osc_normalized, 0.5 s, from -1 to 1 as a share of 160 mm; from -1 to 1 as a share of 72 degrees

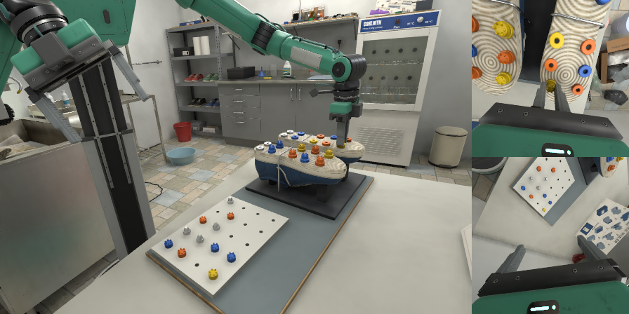R 517 13 366, 31 36 -88, 15 90 42, 110. L 452 629 169, 0 0 -100, -37 93 0, 17. Base. Camera 952 9 439, -82 42 -38, 48 88 -7

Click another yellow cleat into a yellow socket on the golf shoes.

[-0.001, -0.002, 0.001, 0.000, 0.000, 0.000, -1.00, -0.004, 0.002, 0.007, 0.000, 0.000, 0.000, 0.41, 0.000, 0.000, 0.000]
